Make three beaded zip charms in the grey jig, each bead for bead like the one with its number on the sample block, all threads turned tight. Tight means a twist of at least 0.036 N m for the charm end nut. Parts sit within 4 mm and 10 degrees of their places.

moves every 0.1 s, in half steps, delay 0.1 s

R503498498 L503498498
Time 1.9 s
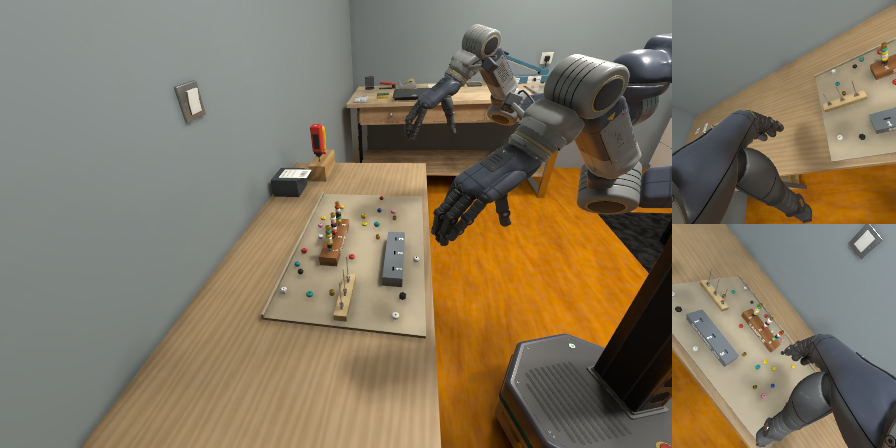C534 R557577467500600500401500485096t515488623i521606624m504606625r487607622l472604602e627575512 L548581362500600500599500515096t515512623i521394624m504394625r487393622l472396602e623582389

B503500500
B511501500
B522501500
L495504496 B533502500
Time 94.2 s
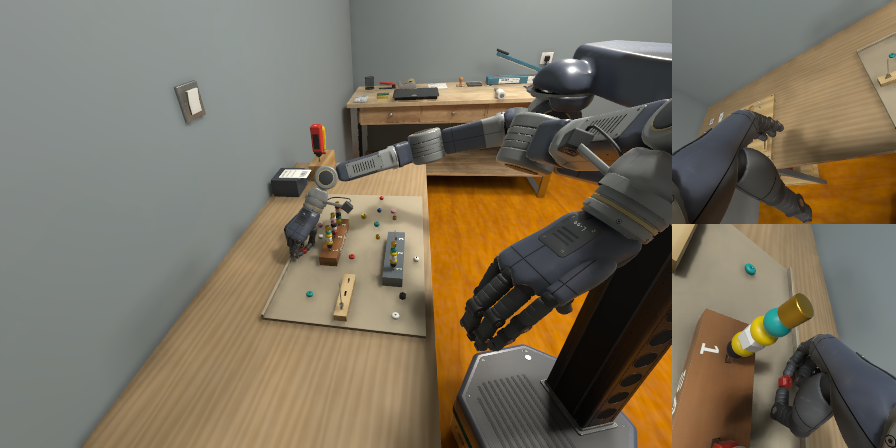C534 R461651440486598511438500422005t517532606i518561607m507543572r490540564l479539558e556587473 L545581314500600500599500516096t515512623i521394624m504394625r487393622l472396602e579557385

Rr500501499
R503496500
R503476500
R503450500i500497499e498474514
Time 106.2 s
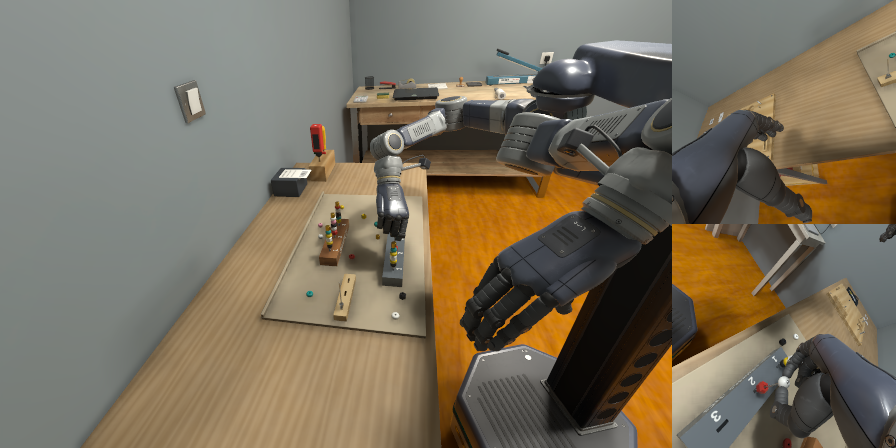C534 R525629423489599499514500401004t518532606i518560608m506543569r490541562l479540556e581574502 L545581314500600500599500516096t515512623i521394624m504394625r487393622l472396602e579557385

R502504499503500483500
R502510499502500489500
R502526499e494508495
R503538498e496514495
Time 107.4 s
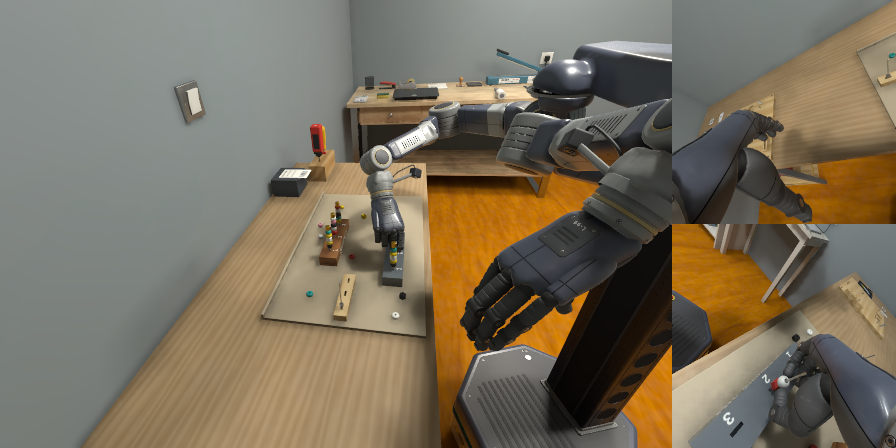C534 R525638423501600500514500401008t518530606i518562608m506543569r490541562l479540556e576577498 L545581314500600500599500516096t515512623i521394624m504394625r487393622l472396602e579557385

Rt499499500m500500503l500500502
Rm500500504l500499503
Rr500500502
hold
hold
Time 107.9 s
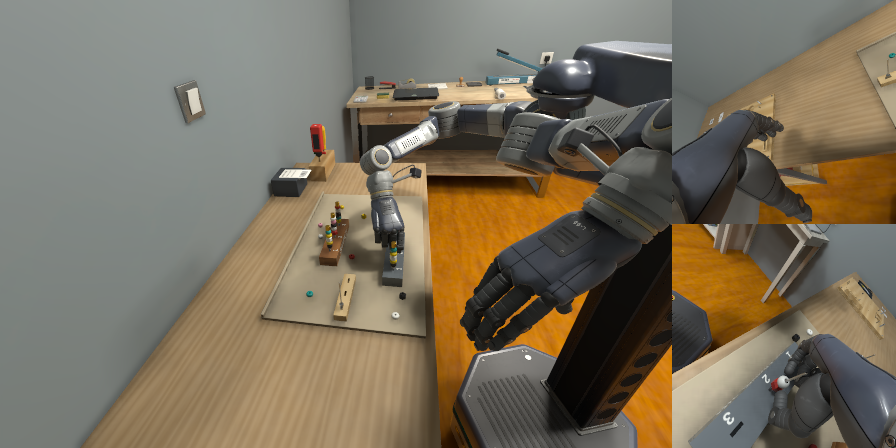C534 R525638423501600500514500401012t517527606i517566608m506543573r490541565l479539559e576577498 L545581314500600500599500516096t515512623i521394624m504394625r487393622l472396602e579557385

R502476499
R502452499
R502440499m500500501r500500501e499468506
R500438503500502500500e499462506
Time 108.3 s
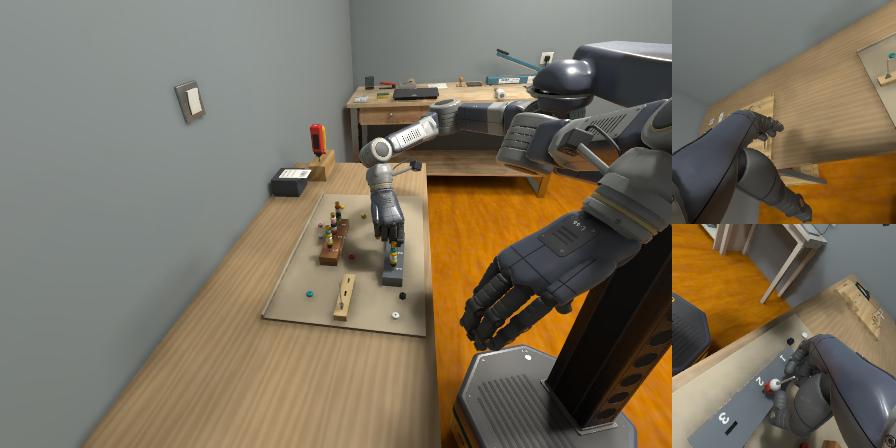C534 R525631423501600500514500401012t517527606i517566608m506543573r490541565l479539559e576575499 L545581314500600500599500516096t515512623i521394624m504394625r487393622l472396602e579557385

R486450522500508500500
R470468547500516500500
R456484569500524500500
R448492582500530500500e518494511
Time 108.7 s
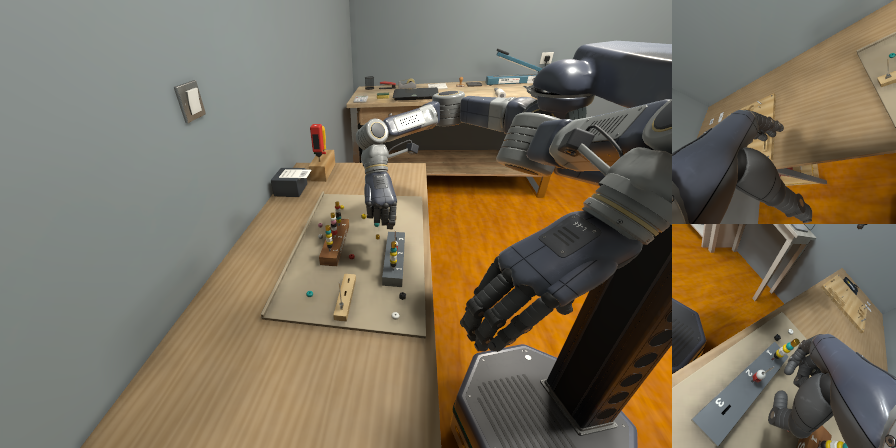C534 R520622431501600500505500400012t517527606i517566608m506543574r490540566l479539559e577569500 L545581314500600500599500516096t515512623i521394624m504394625r487393622l472396602e579557385

R446496582500534500500e517492510
R448494578501536502500e513494508
R451494575501536502500e509494506
R452494574501536502500
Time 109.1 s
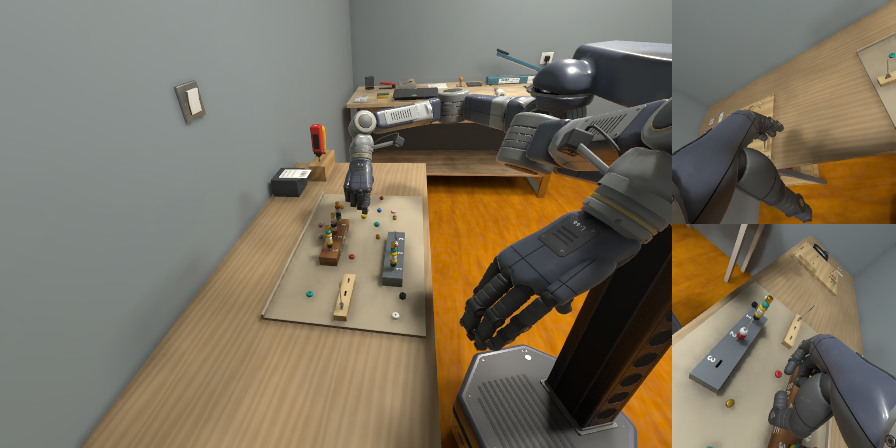C534 R508621449501600499479499402012t517527606i517566608m506543574r490540566l479539559e581568503 L545581315500600500599500516096t515512623i521394624m504394625r487393622l472396602e579557385

R452496574501536502500
R451496575503536500500
R448494578502536499500e484494492
R446496579501534502500e480492490
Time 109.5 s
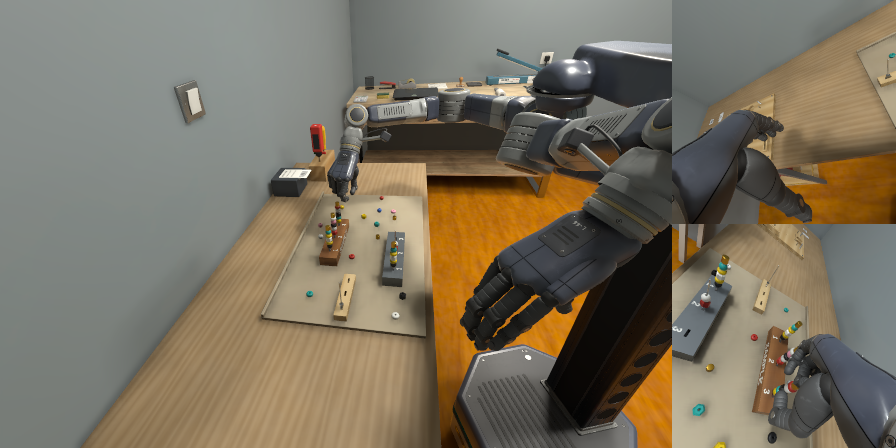C534 R498621464500600500456500410012t517527606i517566608m506543574r490540566l479539559e582568503 L545581315500600500599500516096t515512623i521394624m504394625r487393622l472396602e579557385

R453508571501528502500e481500487
R464522556501522502500e481510487
R479552532501516502500e485528489
R492578513501510502500e489540491
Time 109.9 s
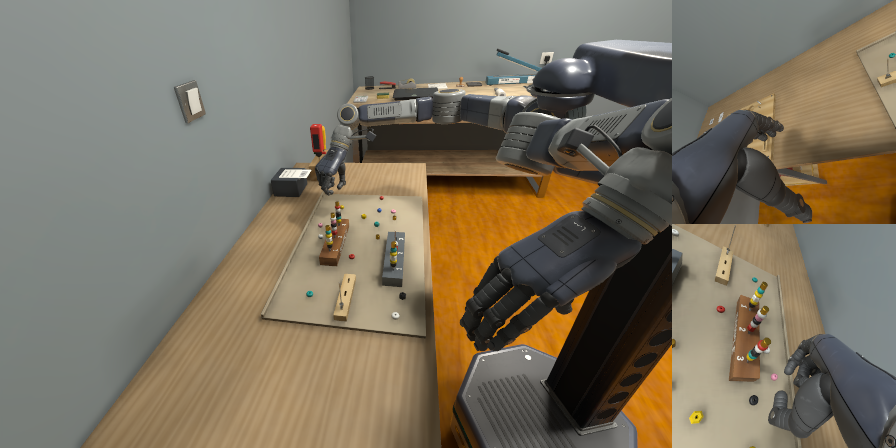C534 R486624481500600500436500423012t517527606i517566608m506543574r490540566l479539559e578568501 L545581314500600500599500516096t515512623i521394624m504394625r487393622l472396602e579557385

R500584503
R502576499
R502556499
R503534498
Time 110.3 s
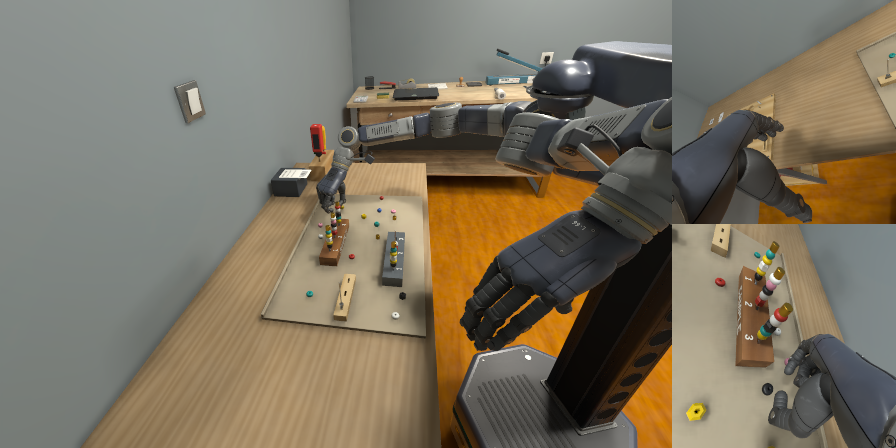C534 R485642482500600500434500425012t517527606i517566608m506543574r490540566l479539559e576577499 L545581314500600500599500516096t515512623i521394624m504394625r487393622l472396602e579557384

R503514498
hold
hold
R502512499
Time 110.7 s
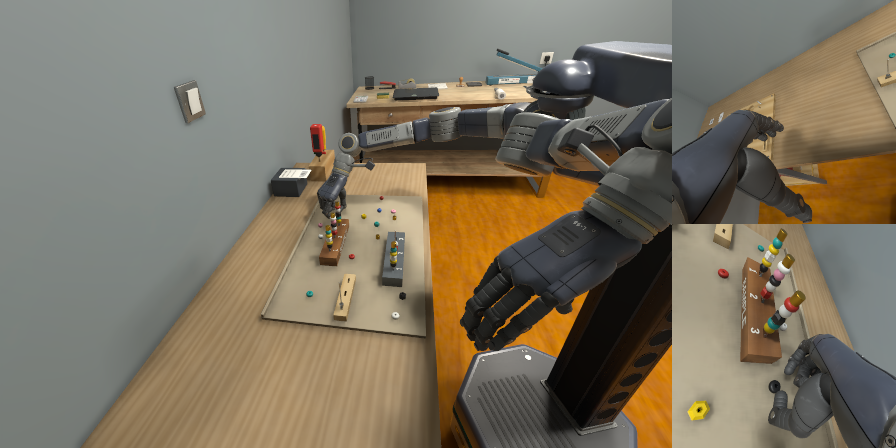C534 R486646482500600500434500425012t517527606i517566608m506543574r490540566l479539559e576580498 L545581314500600500599500516096t515512623i521394624m504394625r487393622l472396602e579557384

R502524499
R503526498
R503518498
R503508498
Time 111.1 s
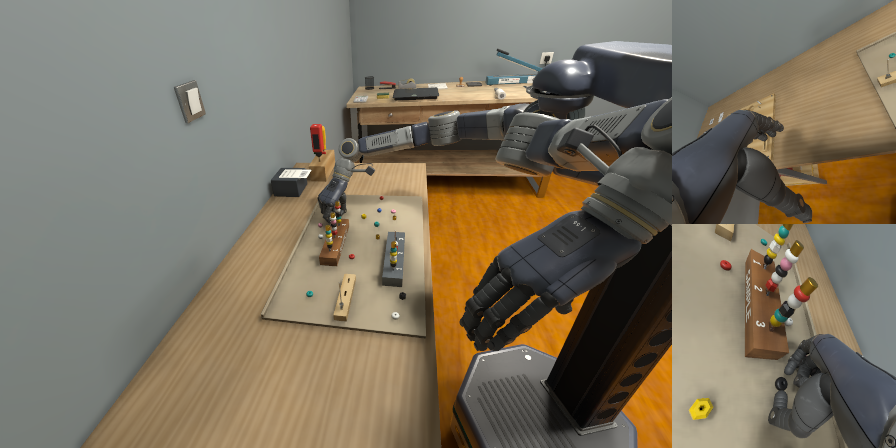C534 R486651482500600500434500425012t517527606i517566608m506543574r490540566l479539559e576583496 L545581314500600500599500516096t515512623i521394624m504394625r487393622l472396602e579557384

hold
hold
Rt500504500i500495500
Rt501505500i501495500
Ri501495500
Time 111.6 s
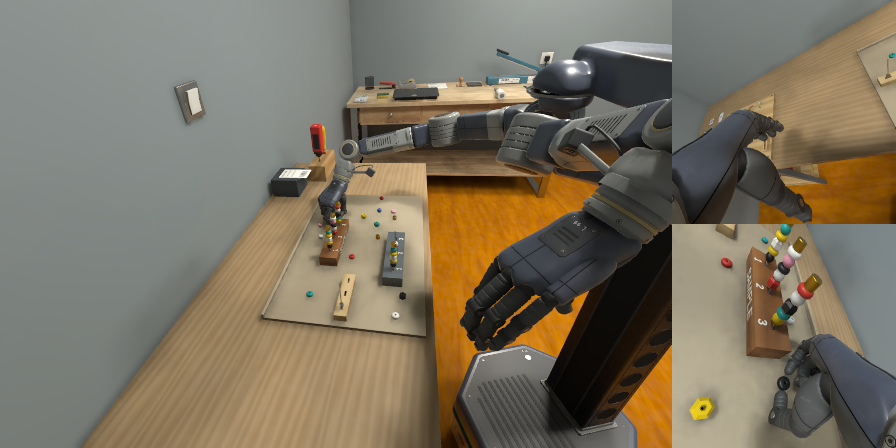C534 R486651482500600500434500425012t517527606i517566608m506543574r490540566l479539559e576584496 L545581314500600500599500516096t515512623i521394624m504394625r487393622l472396602e579557384

Rt500503500i501495500
Rt500498500i500499500
Rt500498499i500498499m500501499r500500498l500500499
Rt500499499m500500497r500500497l500500498
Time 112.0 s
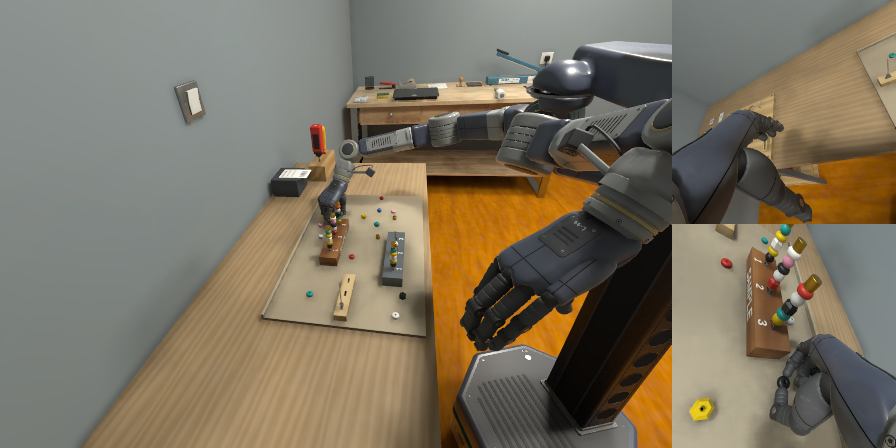C534 R486651482500600500434500425006t518531607i518561609m506543574r490540566l479539559e575584496 L545581314500600500599500516096t515512623i521394624m504394625r487393622l472396602e579557384

Rt500502499i500497499
R502498499m500500497r500500497l501501498
hold
hold
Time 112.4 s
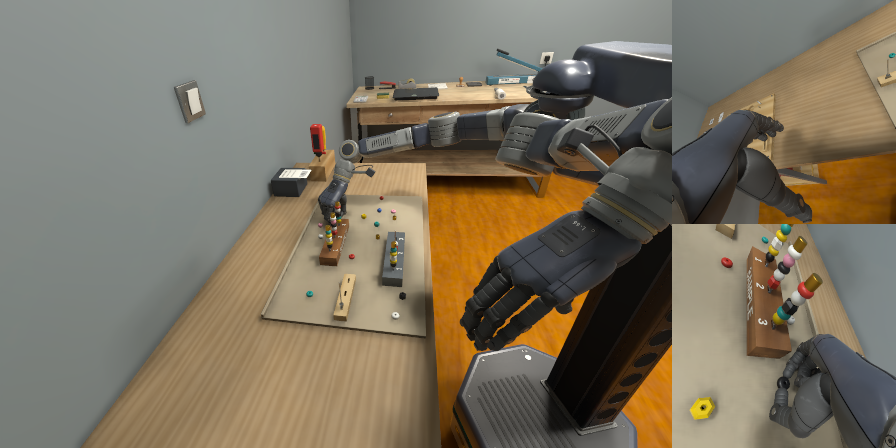C534 R486651482500600500434500425006t518531606i518560608m506543571r491541563l479540557e575584496 L545581314500600500599500516096t515512623i521394624m504394625r487393622l472396602e579557385

R502478499m500500499e495482504
R500454497
R502426499
R503408498
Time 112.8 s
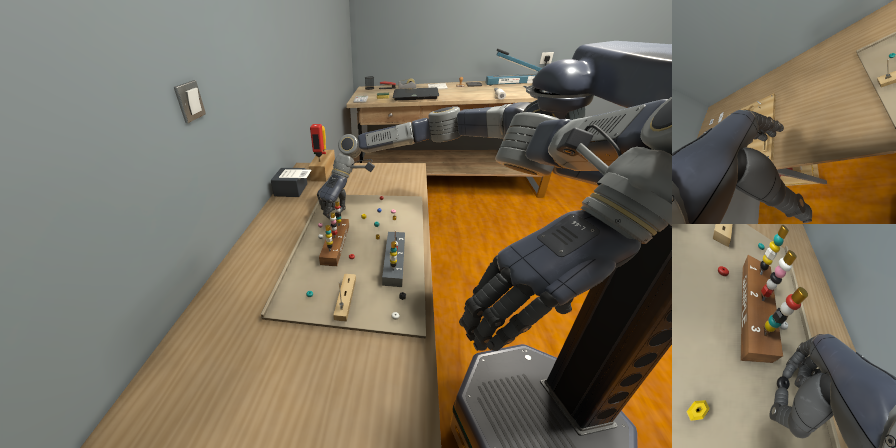C534 R485645482500600500434500425006t518531606i518560608m506543569r491541562l479540556e576580497 L545581315500600500599500516096t515512623i521394624m504394625r487393622l472396602e579557385

R505402496e502446513
R507406493
R516426481
R527450463
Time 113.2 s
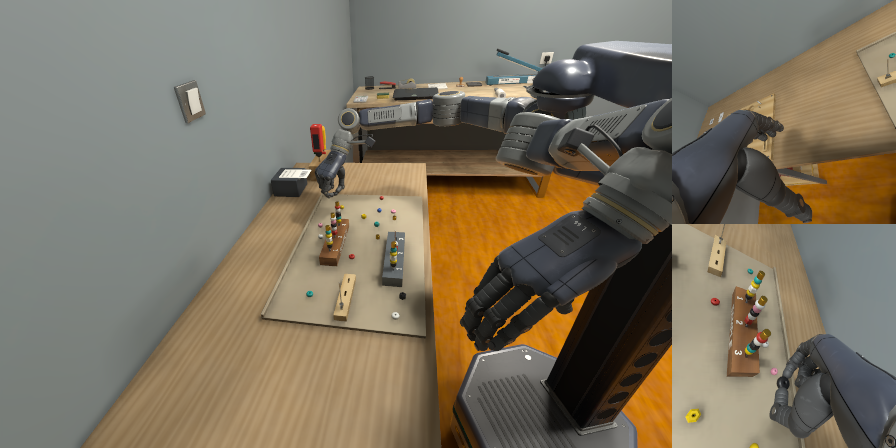C534 R486627482499600500434500425006t518531606i518560608m506543569r491541562l479540556e578570501 L545581314500600500599500516096t515512623i521394624m504394625r487393622l472396602e579557385

R542472442
R554490424e537482520
R558498416
R559498415
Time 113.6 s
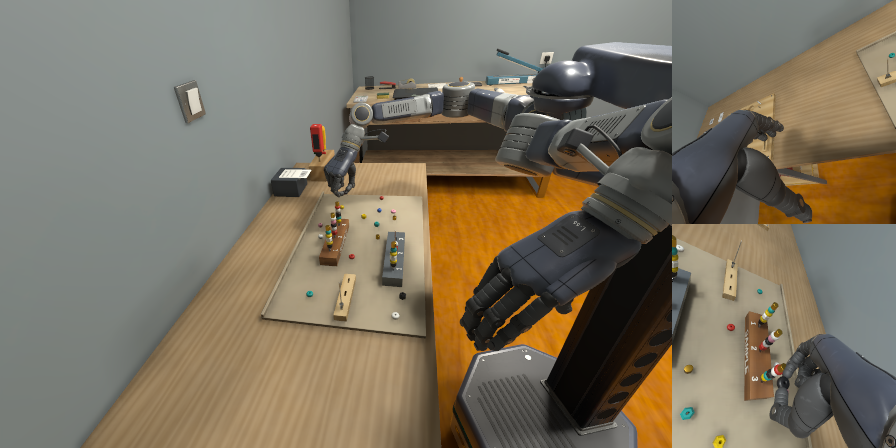C534 R496620467500600500434500425006t518531606i518560608m506543569r491541562l479540556e585565505 L545581315500600500599500516096t515512623i521394624m504394625r487393622l472396602e579557384

R558498416
R559500415e514478505
R559500415e506470501
R558500416e498470497
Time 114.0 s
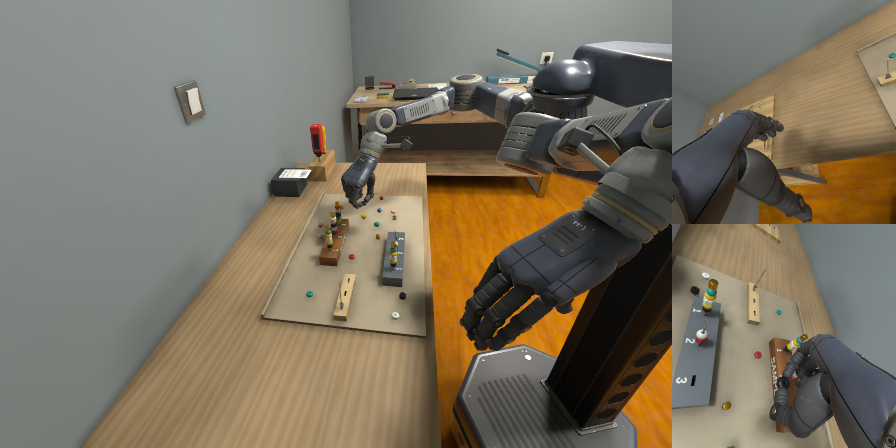C534 R508620449499600500434500425006t518531606i518560608m506543569r491541562l479540556e591561508 L545580315500600500599500516096t515512623i521394624m504394625r487393622l472396602e579557384

R559500415e494470495
R558500416e485462489
R551504428e481466487
R543506439e478478486
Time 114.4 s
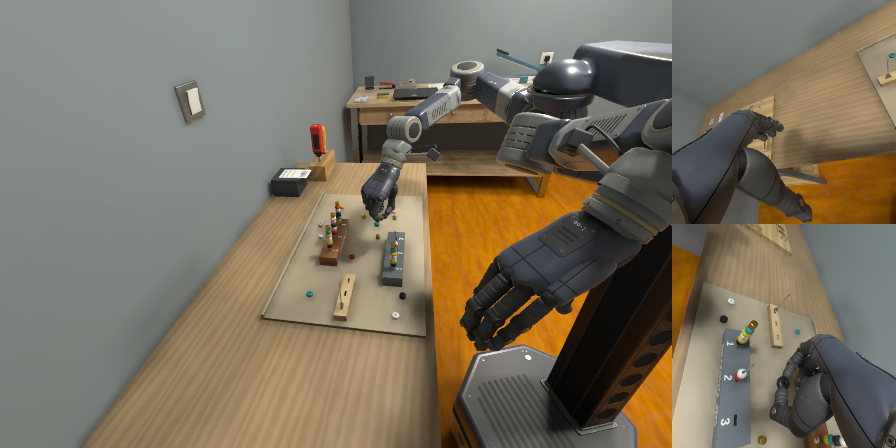C534 R520620433499600500434500425006t518531606i518560608m506543569r491541562l479540556e590552507 L545581314500600500599500516096t515512623i521394624m504394625r487393622l472396602e579557385

R528512460e480494490
R515518479
R507512493
R503502498
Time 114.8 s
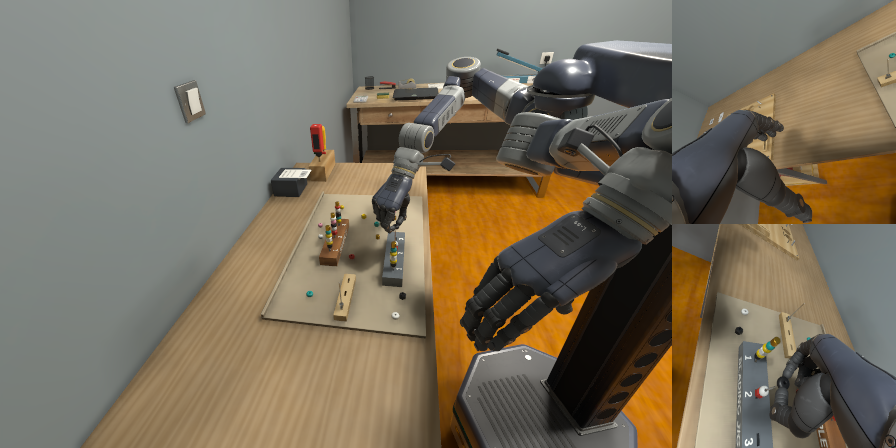C534 R526624424499600500434500425006t518531606i518560608m506543569r491541562l479540556e587550505 L545581314500600500599500516096t515512623i521394624m504394625r487393622l472396602e579557385

R502498499502500499500
R502498499
R503498498500500500500
R502500499
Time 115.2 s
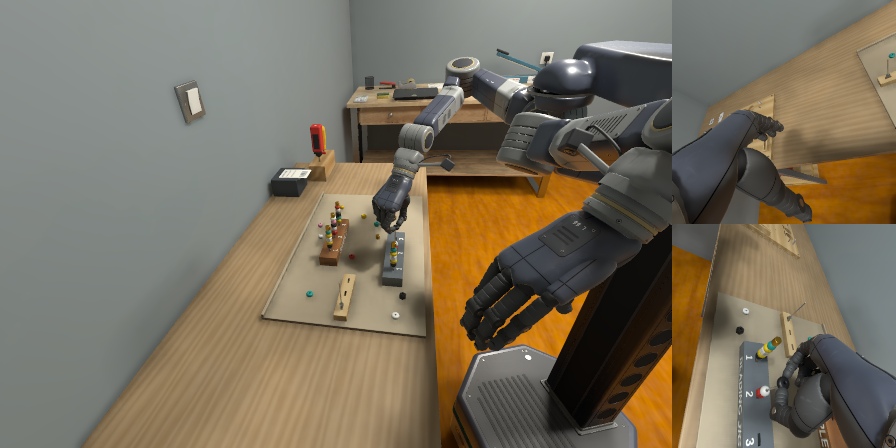C534 R526624424500600500434500425006t518531606i518560608m506543569r491541562l479540556e586550504 L545581314500600500599500516096t515512623i521394624m504394625r487393622l472396602e579557385

R500504500
R500510500
R500516500
R502520499
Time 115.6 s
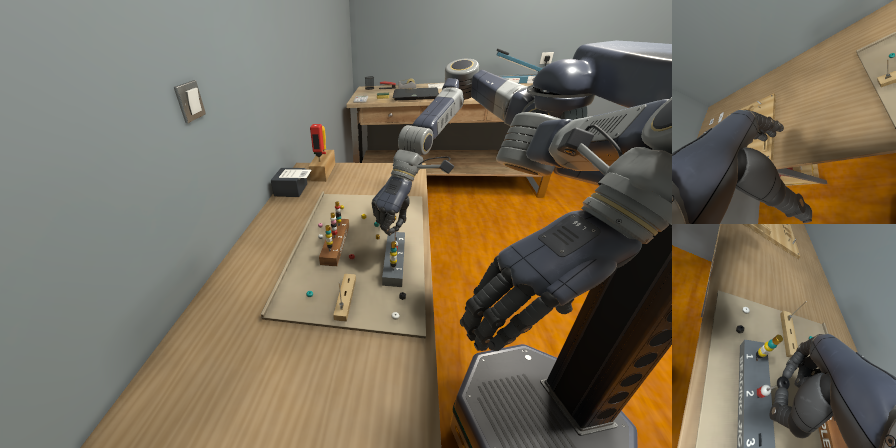C534 R526626424500600500434500425006t518531606i518560608m506543569r491541562l479540556e586551504 L545581314500600500599500516096t515512623i521394624m504394625r487393622l472396602e579557385

R502528499
R502536499
R502530499e490512497
R502520499
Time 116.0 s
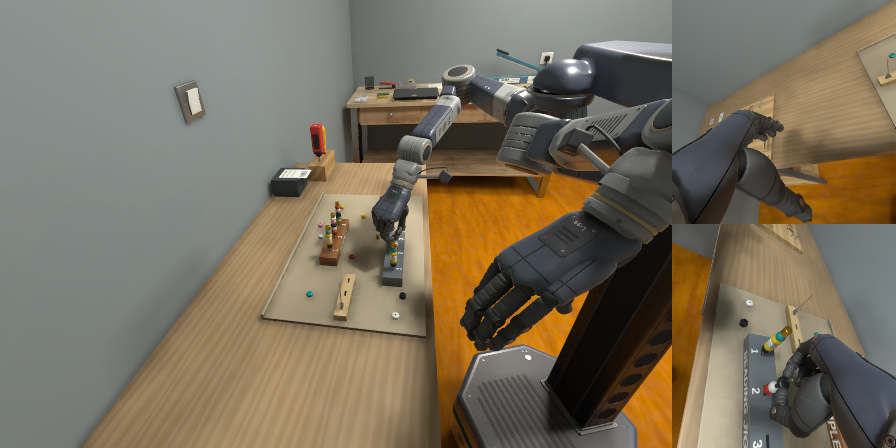C534 R526633424500600500434500425006t518531606i518560608m506543569r491541562l479540556e585555504 L545581314500600500599500516096t515512623i521394624m504394625r487393622l472396602e579557385

R502508499i500499500
Rt500499500i500501500
Rt500497500i500502500
Rt500496500i500504499
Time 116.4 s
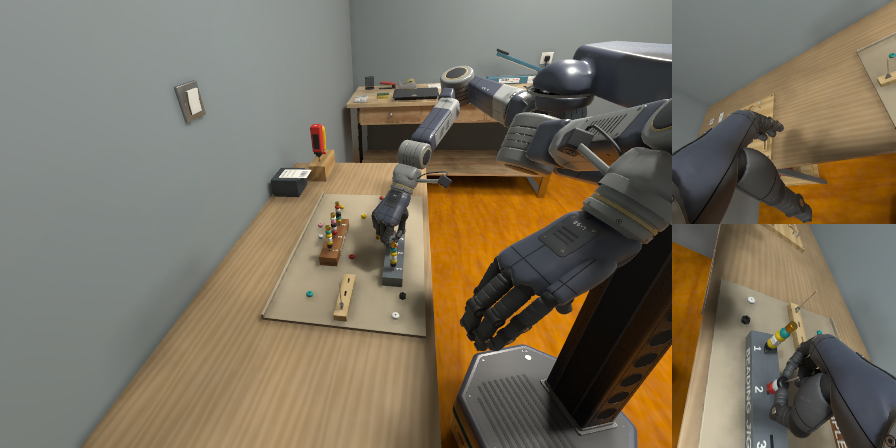C534 R526634424500600500434500425007t518531606i518561608m506543569r491541562l479540556e584556504 L545581314500600500599500516096t515512623i521394624m504394625r487393622l472396602e579557385

hold
Rt500499500i500504500m500500502r500500502l500500501
Rm500500503l500500502
Rm500500504
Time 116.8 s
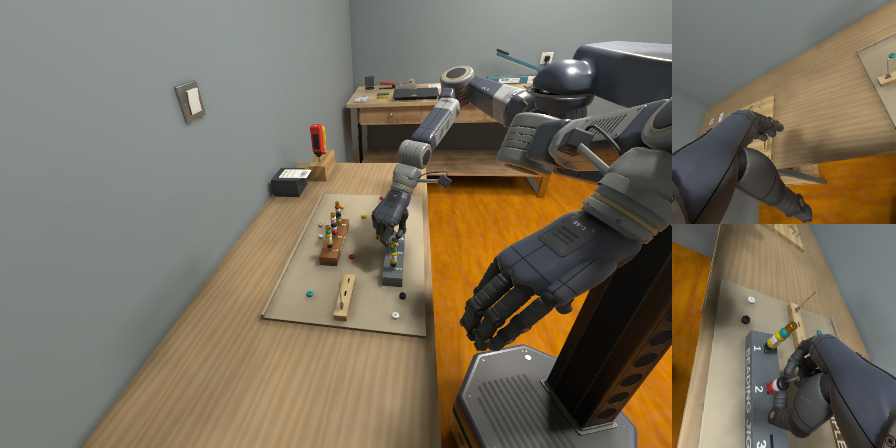C534 R525634424500600500434500425012t518527606i518566608m506543570r491540563l479540557e584556504 L545581314500600500599500516096t515512623i521394624m504394625r487393622l472396602e579557385

Rr499500502
Rl500499501
Rm500500501r500500502
Rl500499501
R503496498r500500501
R503478498
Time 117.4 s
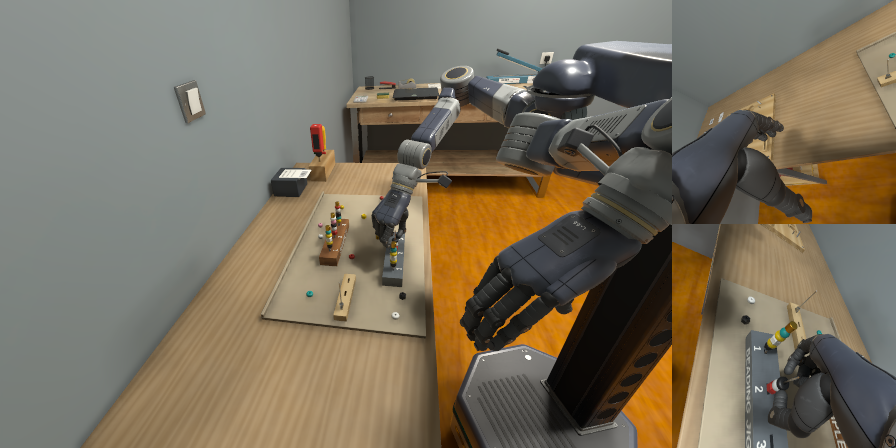C534 R525634424500600500434500425012t518528606i518566608m506543574r490540566l479539559e584555504 L545581314500600500599500516096t515512623i521394624m504394625r487393622l472396602e579557385

R502460499
R498448504500502500500
R491446511e514474502
R470456530500504500500
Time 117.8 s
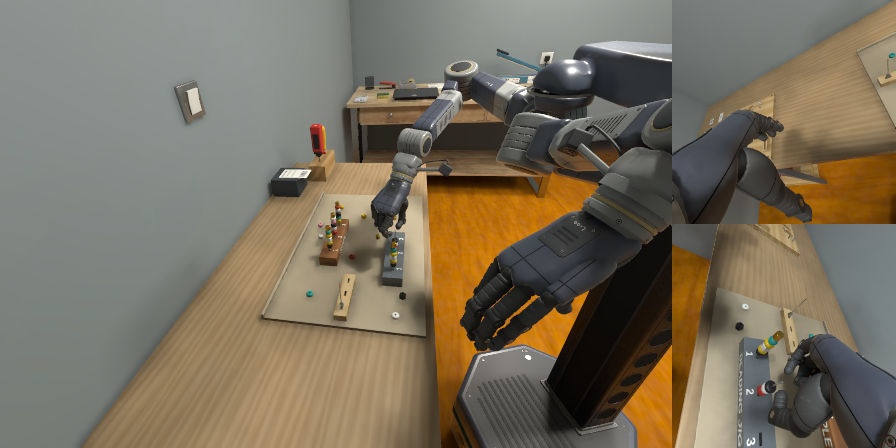C534 R525625425500600500433500426012t518528606i518566608m506543574r490540566l479539559e586552505 L545581314500600500599500516096t515512623i521394624m504394625r487393622l472396602e579557385

R446470549500508500500
R433484561500510500500
R429492566500510500500e494524502
R429496566500512500500e485520496
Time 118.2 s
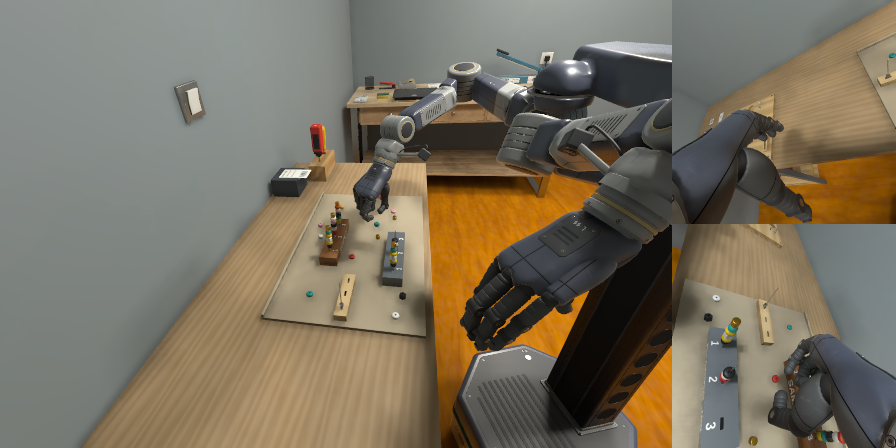C534 R512620436500600500429500430012t518528606i518566608m506543574r490540566l479539559e588553506 L545581315500600500599500516096t515512623i521394624m504394625r487393622l472396602e579557385

R429498566500514500500e480516492
R431500568501514502500
R429498569501514502500
R428500567501514502500
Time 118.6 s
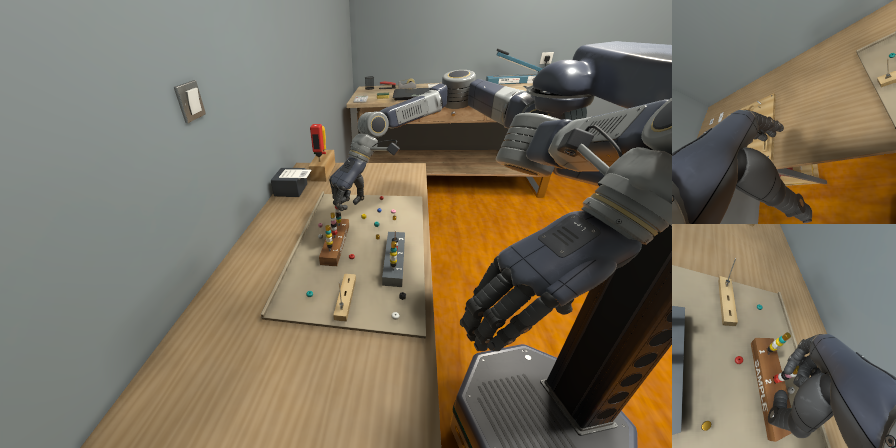C534 R496620452500600500422500437012t518528606i518566608m506543574r490540566l479539559e584557504 L545581314500600500599500516096t515512623i521394624m504394625r487393622l472396602e579557385

R429506566501514502500e464520481
R433518564500514500500e458520476
R437534560501514502500
R449558549501512502500
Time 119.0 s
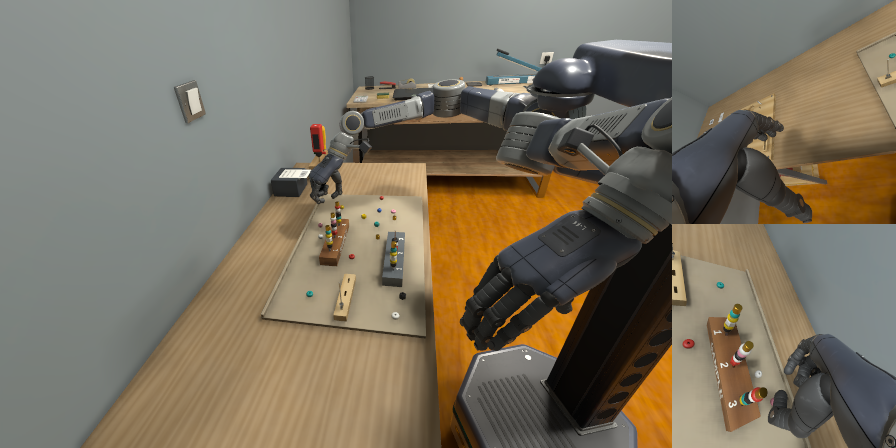C534 R480623466501600500416500446012t518528606i518566608m506543574r490540566l479539559e577562500 L545581314500600500599500516096t515512623i521394624m504394625r487393622l472396602e579556385

R461574535501510502500
R480578520501508502500e479544478
R493570507501506502500
R500550500501504502500
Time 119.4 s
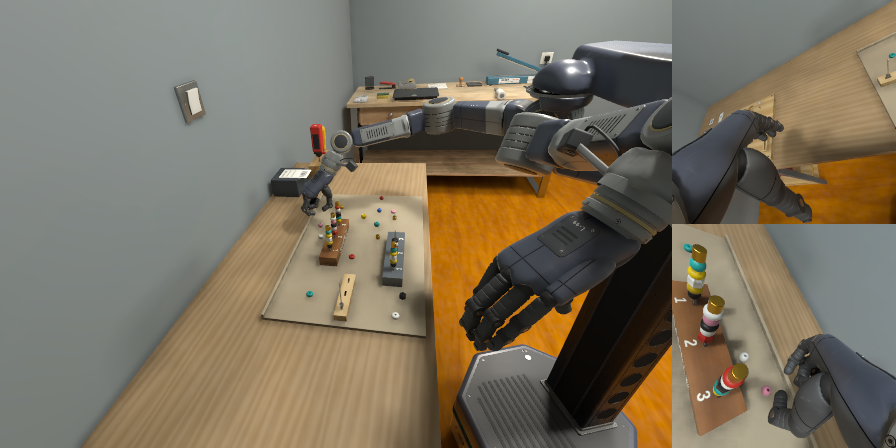C534 R472639473500600500412500452012t518528606i518566608m506543574r490540566l479539559e570572495 L545581315500600500599500516096t515512623i521394624m504394625r487393622l472396602e579557385

R502530499
R502514499
hold
hold
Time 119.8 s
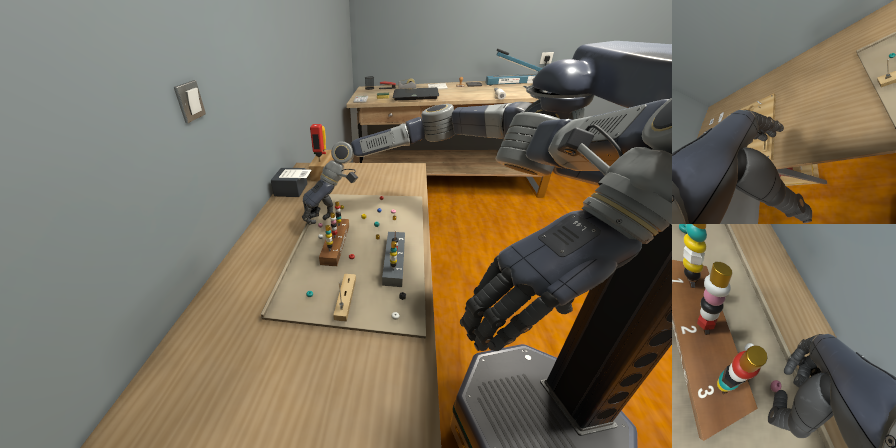C534 R472646474500600500412500453012t518528606i518566608m506543574r490540566l479539559e570577493 L545581314500600500599500516096t515512623i521394624m504394625r487393622l472396602e579557385

hold
R503510500
R503522500
R503524498
R502518496
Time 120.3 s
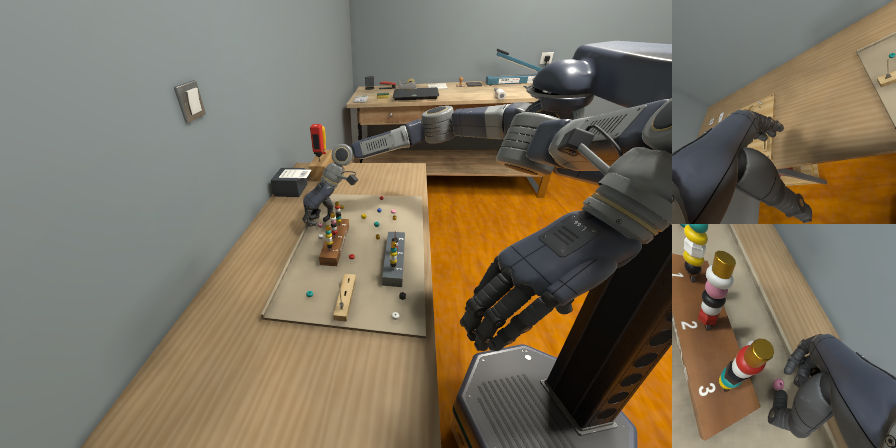C534 R472649474500600500412500453012t518528606i518566608m506543574r490540566l479539559e569579493 L545581314500600500599500516096t515512623i521394624m504394625r487393622l472396602e579557385

R500508497
hold
R504498499
Rt500504500i500496500
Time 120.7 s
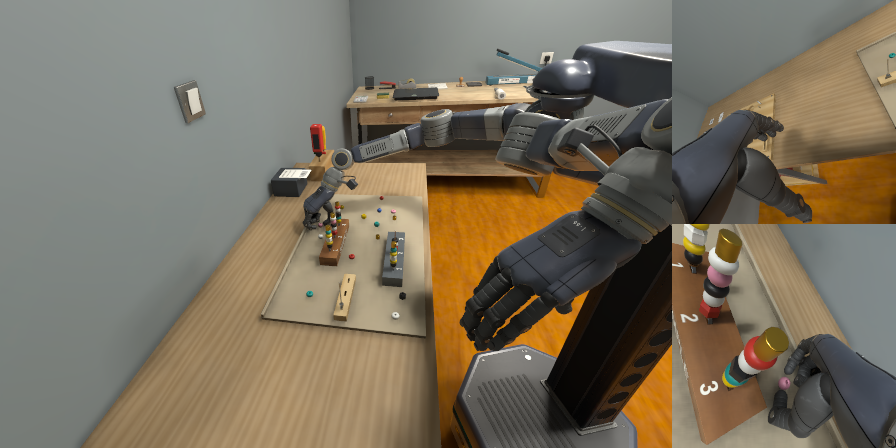C534 R472651474500600500412500453012t518528606i518566608m506543574r490540566l479539559e569581492 L545581314500600500599500516096t515512623i521394624m504394625r487393622l472396602e579557385

Rt500505500i500495500
Ri500495500
Ri500495500
Ri501495500
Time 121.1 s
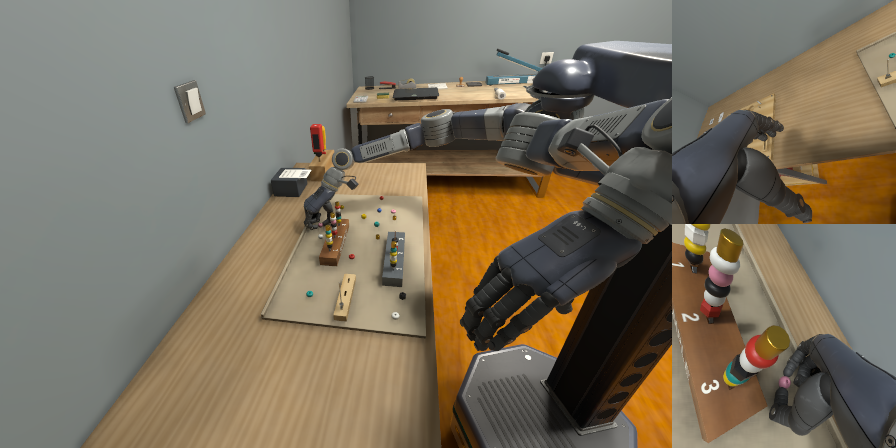C534 R472651474500600500412500453006t518532606i518562608m506543574r490540566l479539559e569581492 L545581314500600500599500516096t515512623i521394624m504394625r487393622l472396602e579557385

Rt500501500i501495500
Rt500499500i500499499
Rt500500499i500499499m500500498r500500498l500500499
Rt500503499i500498499m500500497r500500497l500501498
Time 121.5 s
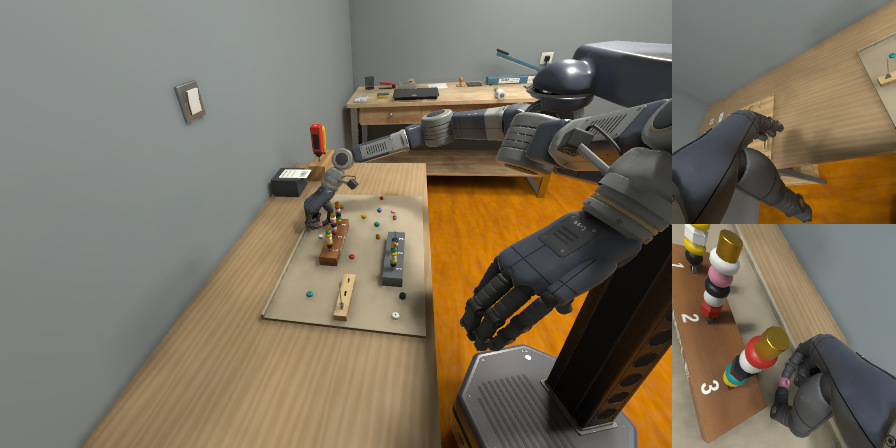C534 R472651474500600500412500453004t518532606i519559608m506543574r490540566l479539559e569581492 L545581314500600500599500516096t515512623i521394624m504394625r487393622l472396602e579557385

hold
Rm500500497r500501498l501501498
Rt500501499r500501498
hold
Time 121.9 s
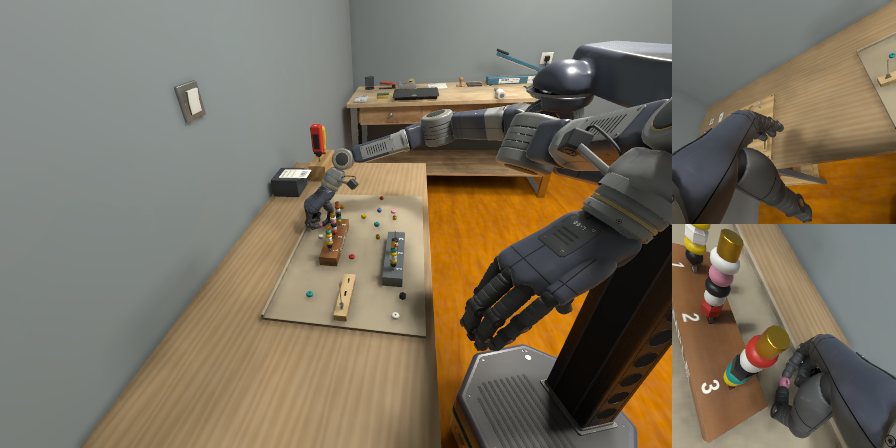C534 R472651474500600500412500453003t518533606i518559608m506543571r490540563l478540557e569581492 L545581314500600500599500516096t515512623i521394624m504394625r487393622l472396602e579557385

R502494499l500500499
R502476499
R503454498e499470508
R504426495e502452513
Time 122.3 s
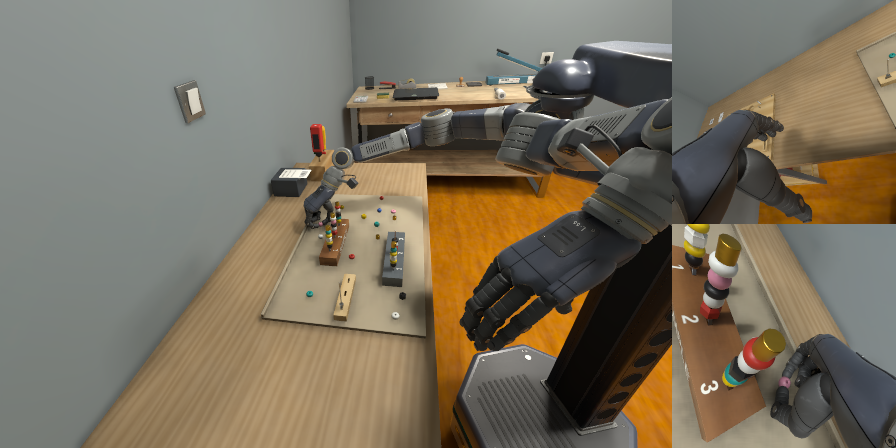C534 R472650474500600500412500453003t518533606i518559608m506543570r490541562l479540556e569580493 L545581314500600500599500516096t515512623i521394624m504394625r487393622l472396602e579557385

R509406491e507446517
R523402481e519444523
R536410469e525440524
R552430452
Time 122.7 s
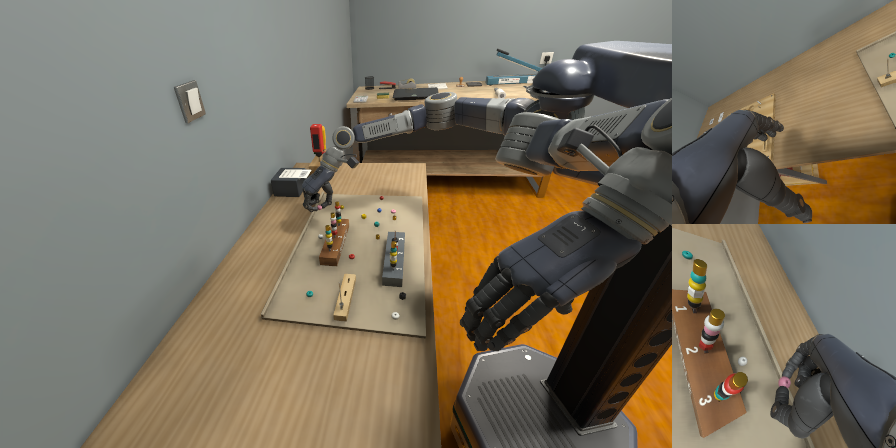C534 R474631472499600500412500453003t518533606i518559608m506543570r490541562l479540556e572568497 L545581314500600500599500516096t515512623i521394624m504394625r487393622l472396602e579557385

R564452439
R574474432e536458519
R577488429e531454512
R579498428e524456505
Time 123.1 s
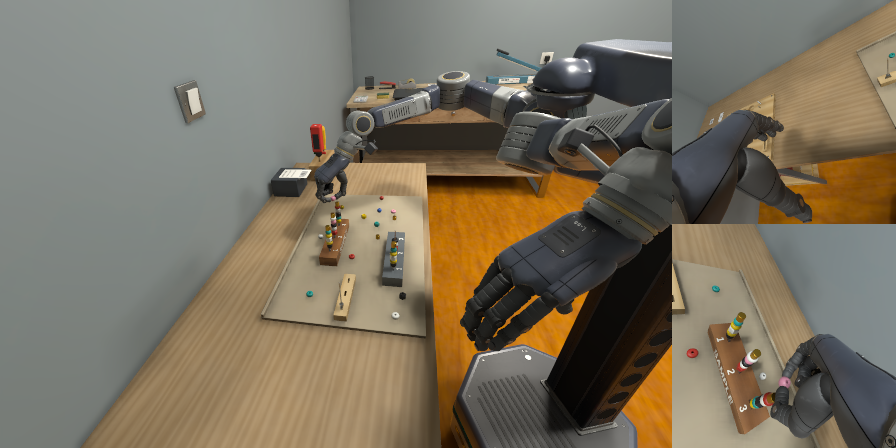C534 R487620460499600500412499453003t518533606i518559608m506543570r490541562l479540556e581556503 L545581314500600500599500516096t515512623i521394624m504394625r487393622l472396602e579557385

R578500426e518458501
R578500426e513476501
R579498428e512492503
R579500428e506514505
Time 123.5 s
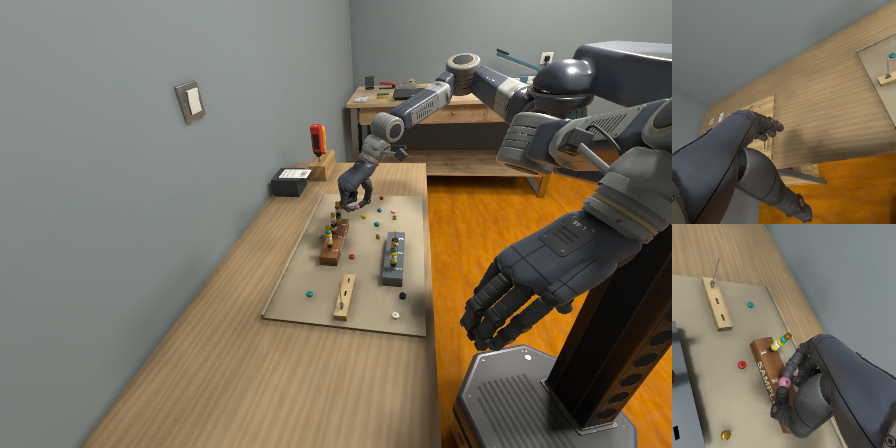C534 R504620444499600500412499453003t518533606i518559608m506543570r490541562l479540556e586547504 L545580314500600500599500516096t515512623i521394624m504394625r487393622l472396602e579557385

R574500429e500510503
R567502436e488506494
R557506446e485504493
R537514463
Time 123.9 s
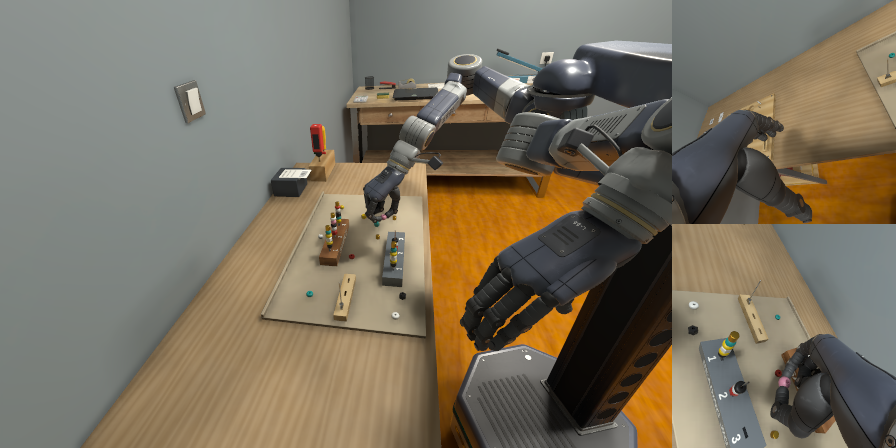C534 R520620429499600500412499453003t518533606i518559608m506543570r490541562l479540556e587548504 L545581315500600500599500516096t515512623i521394624m504394625r487393622l472396602e579557385

R520518480
R510512493
hold
hold
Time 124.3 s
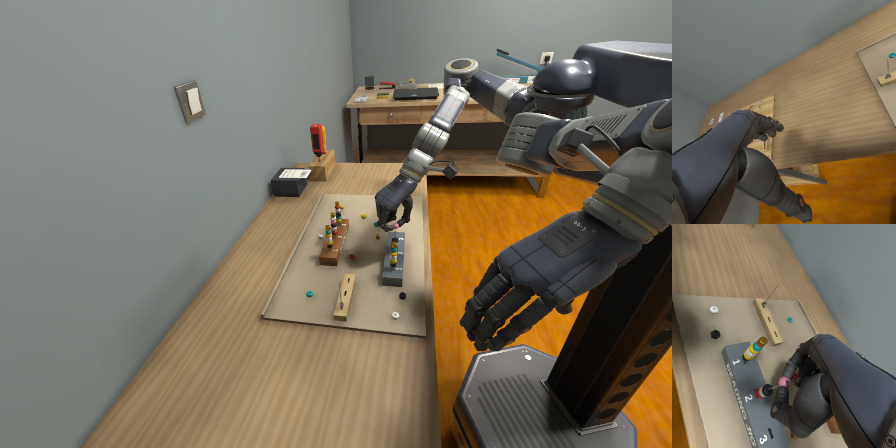C534 R526624424500600500412499453003t518533606i518559608m506543570r490541562l479540556e585551504 L545581314500600500599500516096t515512623i521394624m504394625r487393622l472396602e579557385

hold
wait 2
R500500500
hold
hold
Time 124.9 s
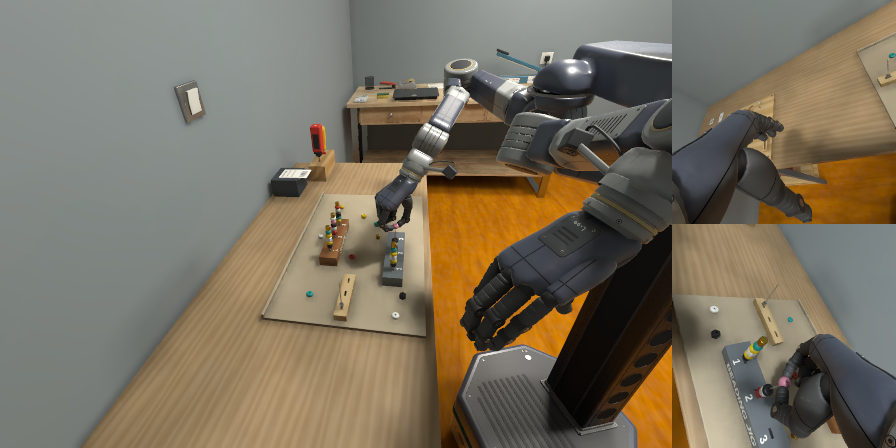C534 R526624424500600500412500453003t518533606i518559608m506543570r490541562l479540556e585551504 L545581314500600500599500516096t515512623i521394624m504394625r487393622l472396602e579557385

hold
R503506498
R504514499
R503524500
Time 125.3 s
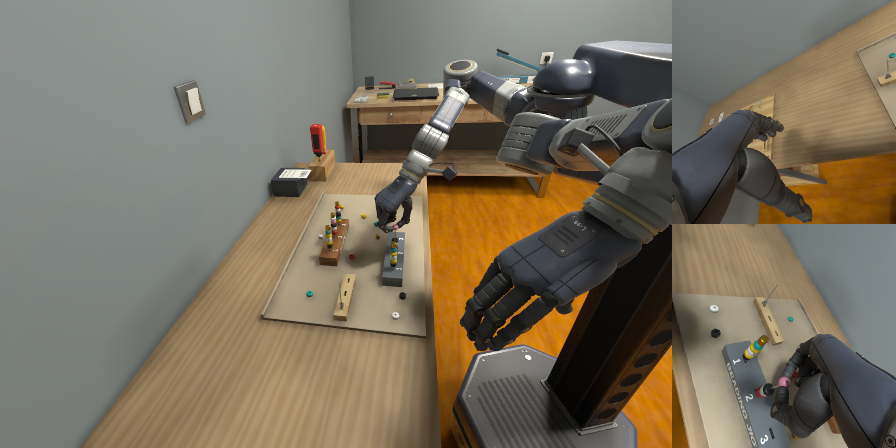C534 R526625424500600500412500453003t518533606i518559608m506543570r490541562l479540556e585551504 L545581314500600500599500516096t515512623i521394624m504394625r487393622l472396602e579557385

R502530499
R500528497
R503524498t500501500
R503514498t500501500i500499500
